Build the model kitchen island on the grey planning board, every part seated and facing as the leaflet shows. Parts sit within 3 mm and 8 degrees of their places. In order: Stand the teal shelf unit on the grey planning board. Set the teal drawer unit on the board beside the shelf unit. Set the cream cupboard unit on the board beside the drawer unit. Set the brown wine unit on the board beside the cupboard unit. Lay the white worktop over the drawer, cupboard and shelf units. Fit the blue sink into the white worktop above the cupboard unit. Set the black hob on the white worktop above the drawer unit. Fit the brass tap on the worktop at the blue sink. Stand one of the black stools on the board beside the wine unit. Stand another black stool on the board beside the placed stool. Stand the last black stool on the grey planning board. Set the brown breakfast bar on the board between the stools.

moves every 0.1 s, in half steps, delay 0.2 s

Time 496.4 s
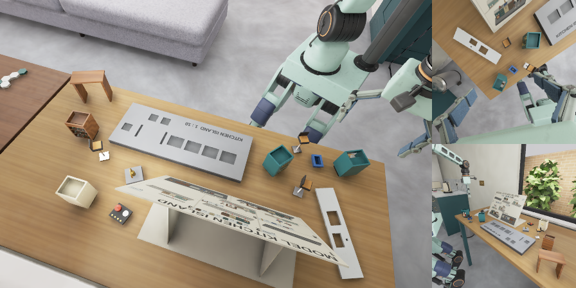C558 R597608327500600499423500564138e606512411

hold
B501499501
B502496503
B503492506
B505487509
B508483512
B510480515
B511477518
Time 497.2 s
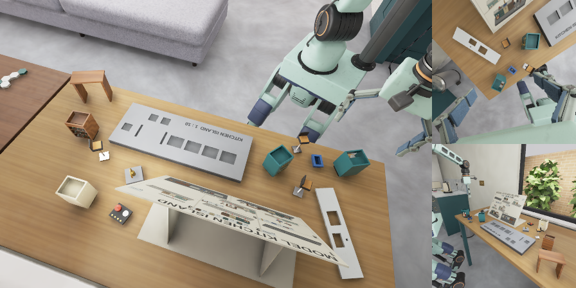C558 R596608327500600499422500562138e603512412

B512474520
B514471522
B516468523
B517466525
B517465526
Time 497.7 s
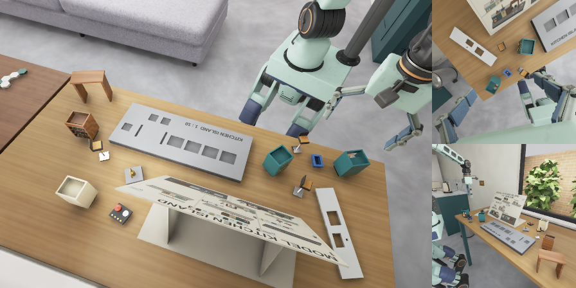C558 R589608330500600499418500557138e590512414

B517464527
B518463528
B518463529
B518462529
B518463527
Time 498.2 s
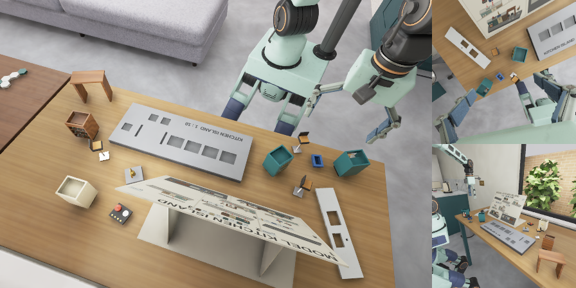C558 R579608333500600499412500548138e571512417

B517464526
B516466526
B515468525
B515470523
B514472521
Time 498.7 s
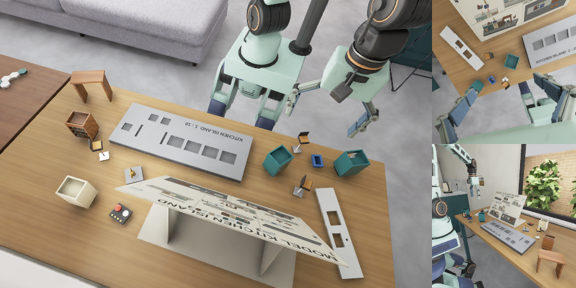C558 R568608335500600499408500539138e552512418

B512475518
B510479516
B508482513
B506486511
B505490508
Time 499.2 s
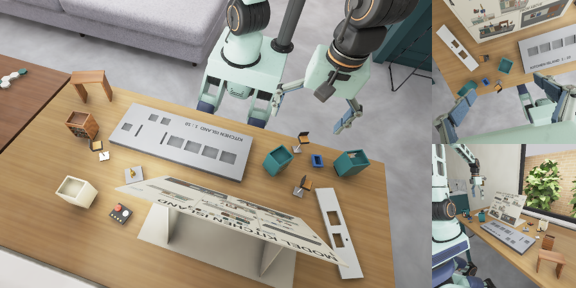C558 R560608336500600499405500532138e537512417

B503494505
hold
hold
hold
hold
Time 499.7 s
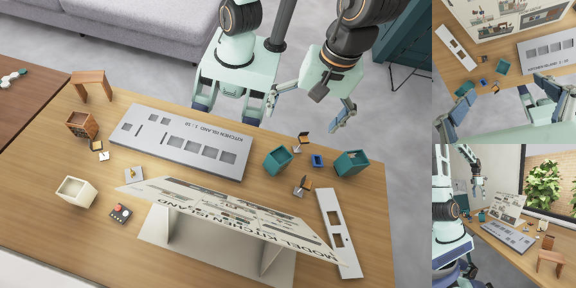C558 R557608336500600499404500529138e533512416

R502500500
R516506499500502500500
R534514498500506500492
R558522496500520500500
R576530495500536500476
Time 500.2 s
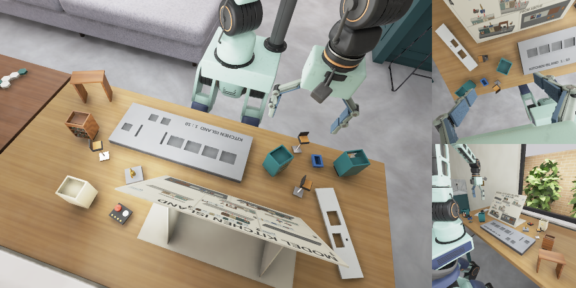C558 R560609336500600499405500531138e533512416

R588536493500548500500
R594536492500558500477
R594536494500562500500
R594536494500562500474
R592538494500562500500
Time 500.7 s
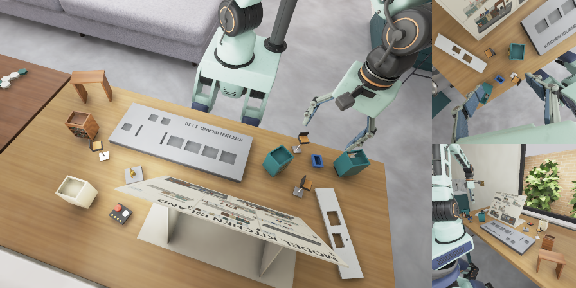C558 R582618334499600500425500566103e542515408

R590540493498562498479
R586540493498556498500
R578542495500548498495
R562544495500532498500
R544542496498518498500
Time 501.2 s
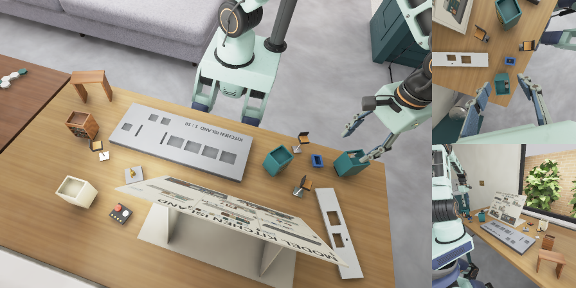C558 R605627333499600500467500594072e558524399

R524534498
R508526499
R500514500
hold
R500498500500500500500
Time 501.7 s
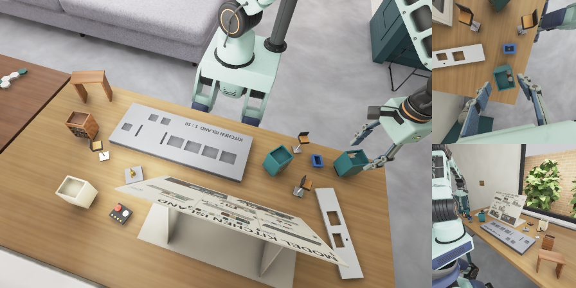C558 R615638332500600500483500599070e567530395

hold
R500500500
R500502500
R500514502
R500524502502502500500
R500526500
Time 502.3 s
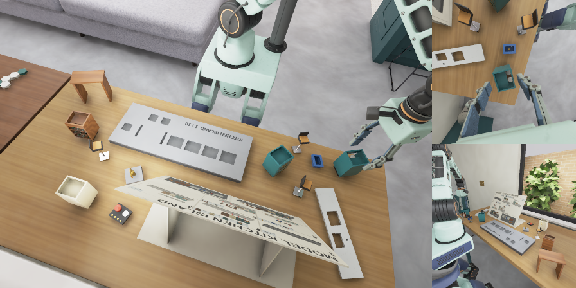C558 R615638332500600500483500599070e567530395

R500520500
R500512500
R500504500
hold
R500500500500500500477
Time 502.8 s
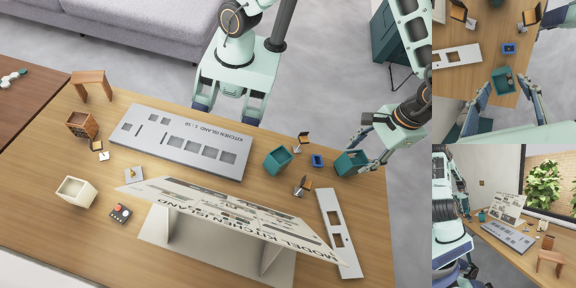C558 R615643332500600501484499599070e568532393

R500500500
hold
hold
hold
hold
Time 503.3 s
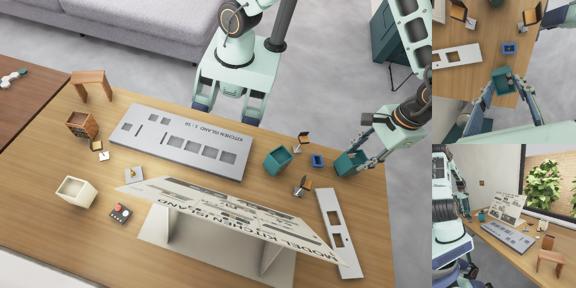C558 R615643332500600501484499599052e568532393

R500500500500500500495
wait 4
R500486500
R498468500
R494446501
R484430501
R462420502500504500500
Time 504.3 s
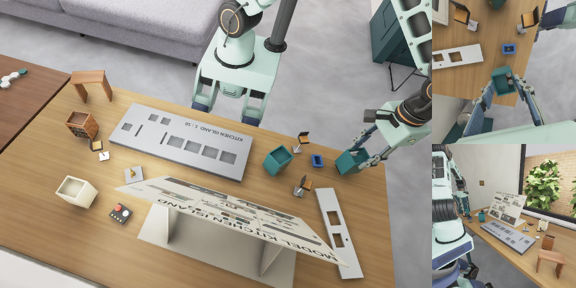C558 R615640332500600501484499599051e568531394

R436418503500508500500
R412428505500512500500
R398446507500516502500
R390462511502518502500
R388474509502518502500
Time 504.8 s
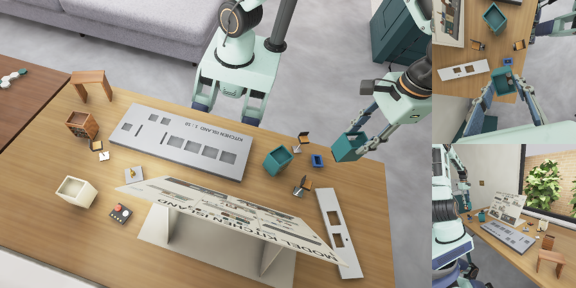C558 R598619333501600500491500600051e556521402

R386486507500518502500
R384492508500518502500
R382496510500518502500
R384500510500518500500
R384504508500518500500
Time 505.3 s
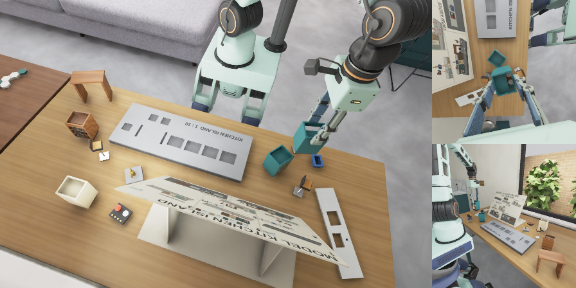C558 R567614335500600500508500600051e540514412

R384508508502518502500
R386518509502518502500
R390532509500516502500
R404546506500512502500
R422558505500508502500
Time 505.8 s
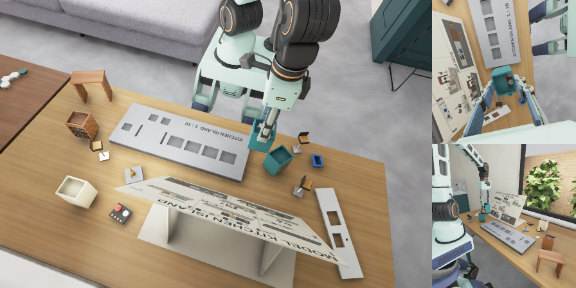C558 R535617338501600501525499597051e531512417

R450564503
R472560503498502502500e515508467
R490548502
R498530500
R500514500
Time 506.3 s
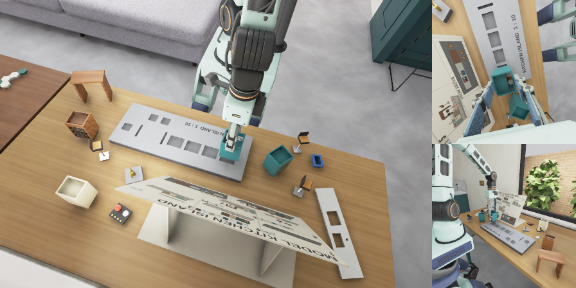C558 R519633339500600501530499595051e531513410

hold
hold
hold
R498500502
R496504503
R496508503502500498500
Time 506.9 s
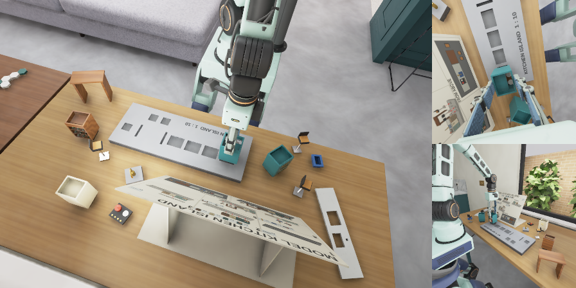C558 R520636339500600500530500595051e533514408

R498508500
R500506500500500500500
R500504500
R500506500
R500506500
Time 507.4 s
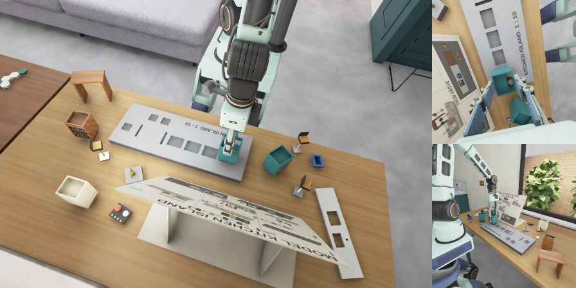C558 R519638339501600501530499595051e533514406

R500506500
R500506500
R500506500
R500504502
R500506502
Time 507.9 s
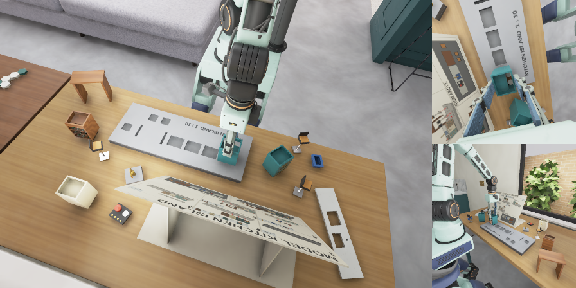C558 R519639339500600501530499595051e533515405

hold
R500500500500500500500
hold
hold
hold
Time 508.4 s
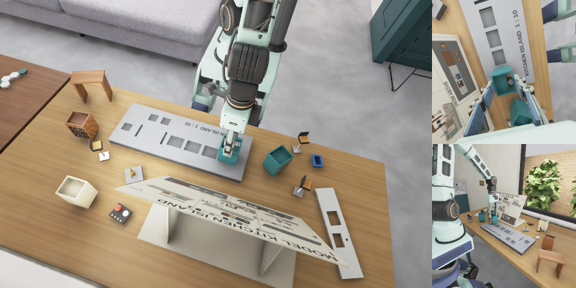C558 R519640339500600500530500595051e533515406

hold
hold
R500500500500500500513
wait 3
R500498500
R502486500
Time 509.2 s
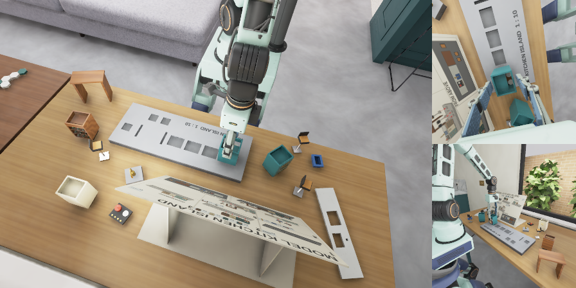C558 R519640339500600501530499595064e533515406

R506470499502498500500
R528464495502486500500
R551466489500472500503
R567476487500456500500
R575486487500444500503
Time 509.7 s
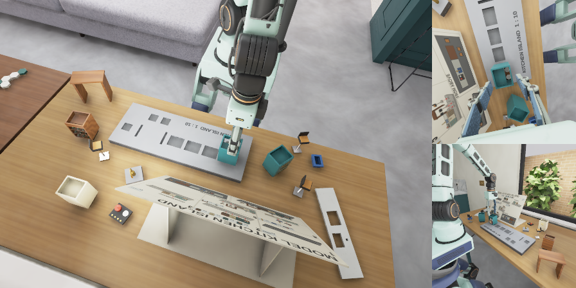C558 R523633338500600501523499597064e532514409

R577494485500440500500
R577500487500440498500
R575504485500440498500
R573510487500442498503
R563518487500456498500
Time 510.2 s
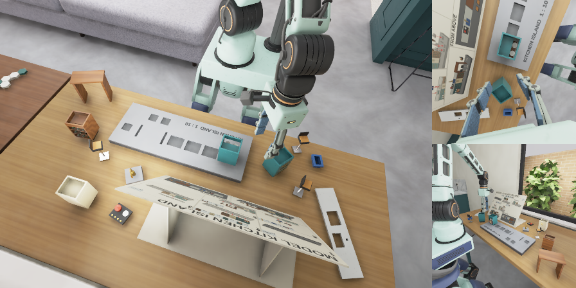C558 R541631335499600501476499597068e536514408

R549526492500474498500
R530528495500488498500
R512524498
R502514500
R498506500
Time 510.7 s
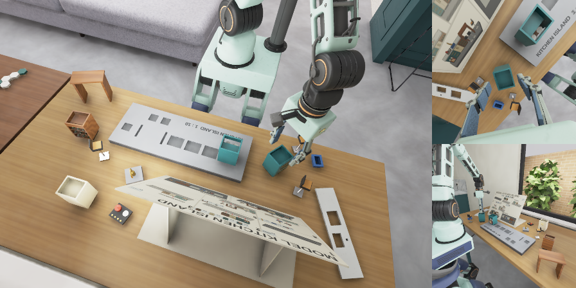C558 R557636332499600501444499583071e541517403

hold
hold
R500512500498500500500
R498524500
R498526500
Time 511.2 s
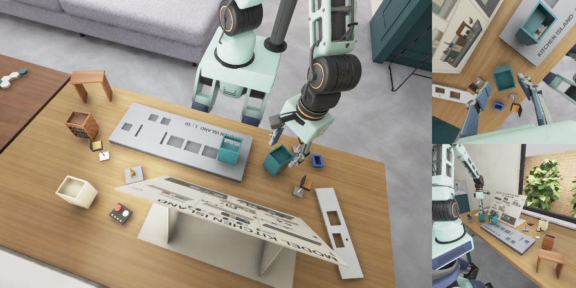C558 R557638332500600500444500583071e542517402

R498522500
hold
R500504500
hold
R500500500500498500477
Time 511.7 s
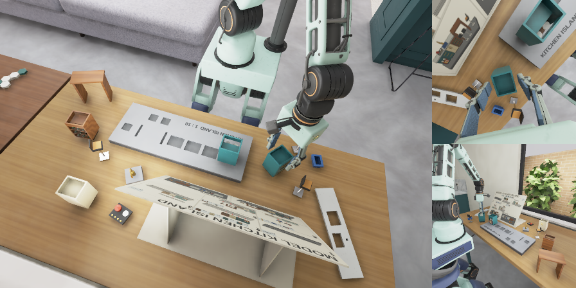C558 R556643332500600500444500583071e543518399

hold
hold
hold
hold
hold
R500502500500500500495
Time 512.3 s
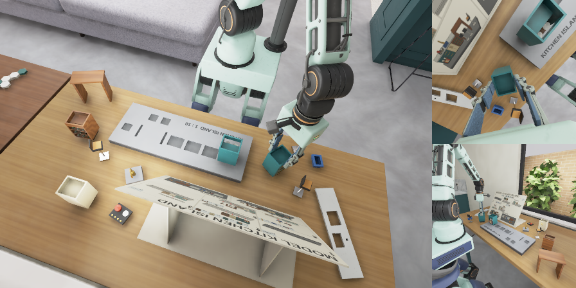C558 R556643332500600500444500583053e543518400

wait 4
R500486500
R500468500
R496444501500496500500
R490428502500488500500
R480422503500468500500
